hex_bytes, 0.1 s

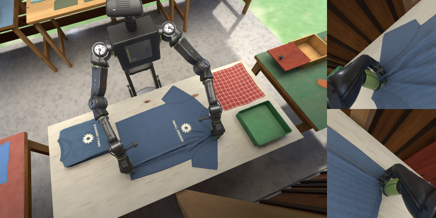R -256 1122 115, 2 100 0, 34 -1 -94, 0, tips 15 51 119, 22 58 126, 3 52 123, -12 51 122, -28 52 109. L 304 1121 329, 0 100 0, -36 0 93, 11, tips 15 -29 125, 21 -57 125, 4 -54 125, -12 -48 122, -28 -49 110. Base. Camera 1138, -4 90 43, 100 4 0

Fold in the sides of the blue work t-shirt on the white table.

800800800800800800FFF8008008008008008008008008008008008008008008008037F97F9800800800FFF8007E8801800811802800811801800800800800800800800800800
